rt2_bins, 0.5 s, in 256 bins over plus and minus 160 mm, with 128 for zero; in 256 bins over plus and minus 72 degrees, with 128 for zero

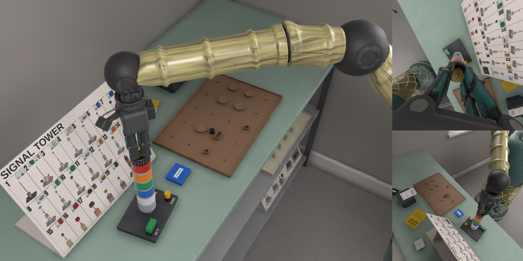R 807 250 306, -1 -1 -100, 79 -61 0, 24. Base. Camera 307 757 1122, 37 -57 -74, -84 -54 0

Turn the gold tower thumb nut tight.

0 128 128 128 128 128 128 177 128 128 128
